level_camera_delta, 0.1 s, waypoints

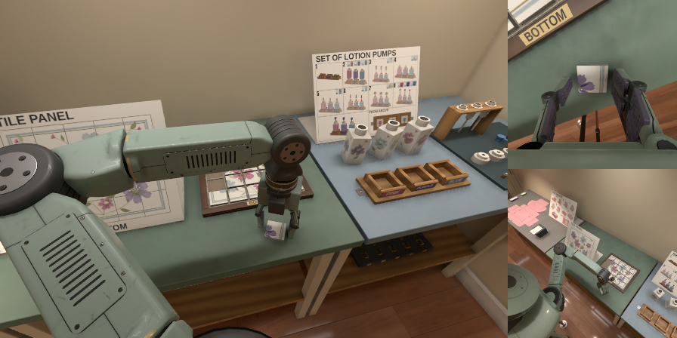R 54 480 326, 0 100 -1, 97 0 -23, 62. Base. Camera 512, 0 68 74, 100 0 0

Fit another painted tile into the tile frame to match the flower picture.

R500508500500501500500 B500501500
